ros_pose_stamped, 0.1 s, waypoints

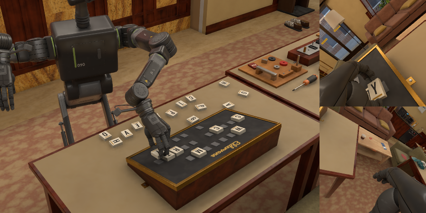R 368 -361 215, -1 0 -100, 99 -15 -1, 96, tips 15 -12 123, 21 106 124, 4 106 125, -13 107 122, -28 104 102. L 737 102 102, 22 9 -97, -94 -25 -24, 40, tips 14 -18 124, 24 -73 126, 6 -74 126, -10 -43 56, -22 -42 51. Base. Camera 1721 -274 996, -78 30 -55, 36 93 0
right_pose: {position: {x: 0.3678, y: -0.3610, z: 0.2148}, orientation: {x: -0.757, y: -0.653, z: 0.003, w: 0.002}}
right_gripper: {position: 0.0960}
right_thumb: {thumb_x: 0.0150, thumb_y: -0.0120, thumb_z: 0.1231}
right_index: {index_x: 0.0211, index_y: 0.1056, index_z: 0.1242}
right_middle: {middle_x: 0.0040, middle_y: 0.1063, middle_z: 0.1253}
right_ring: {ring_x: -0.0125, ring_y: 0.1067, ring_z: 0.1216}
right_little: {little_x: -0.0281, little_y: 0.1044, little_z: 0.1022}
left_pose: {position: {x: 0.7368, y: 0.1022, z: 0.1023}, orientation: {x: -0.788, y: 0.604, z: -0.062, w: 0.103}}
left_gripper: {position: 0.0404}
left_thumb: {thumb_x: 0.0144, thumb_y: -0.0182, thumb_z: 0.1241}
left_index: {index_x: 0.0239, index_y: -0.0734, index_z: 0.1257}
left_middle: {middle_x: 0.0059, middle_y: -0.0738, middle_z: 0.1255}
left_ring: {ring_x: -0.0097, ring_y: -0.0432, ring_z: 0.0556}
left_little: {little_x: -0.0221, little_y: -0.0423, little_z: 0.0507}
base: {forward: 0.0000, left: 0.0000, turn_left: 0.000}

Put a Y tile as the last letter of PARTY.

right_pose: {position: {x: 0.3673, y: -0.3596, z: 0.2158}, orientation: {x: -0.757, y: -0.654, z: 0.003, w: 0.002}}
left_pose: {position: {x: 0.7486, y: 0.0940, z: 0.0936}, orientation: {x: -0.800, y: 0.587, z: -0.068, w: 0.108}}
left_gripper: {position: 0.0263}
left_thumb: {thumb_x: 0.0161, thumb_y: -0.0419, thumb_z: 0.1183}
left_index: {index_x: 0.0227, index_y: -0.0610, index_z: 0.1233}
left_middle: {middle_x: 0.0055, middle_y: -0.0622, middle_z: 0.1222}
left_ring: {ring_x: -0.0098, ring_y: -0.0426, ring_z: 0.0557}
left_little: {little_x: -0.0216, little_y: -0.0419, little_z: 0.0511}
base: {forward: 0.0004, left: 0.0000, turn_left: -0.001}
